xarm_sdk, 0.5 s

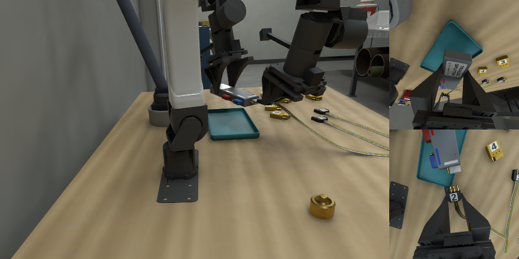R 262 -157 102, -16 29 -94, 87 50 1, 31. L 169 7 89, 16 -27 -95, 86 50 0, 48. Camera 110 -790 282, -3 93 -37, 100 2 -5
right.set_servo_cartesian([262.3, -156.9, 102.3, 179.6, -19.6, 120.1])
right.set_gripper_position(350)
left.set_servo_cartesian([168.9, 6.8, 89.3, 179.8, 18.1, 120.2])
left.set_gripper_position(539)

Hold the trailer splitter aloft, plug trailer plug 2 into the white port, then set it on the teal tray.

right.set_servo_cartesian([264.0, -153.1, 101.8, 179.1, -19.3, 120.0])
right.set_gripper_position(295)
left.set_servo_cartesian([174.3, -8.1, 92.0, 180.4, 21.8, 119.6])
left.set_gripper_position(423)
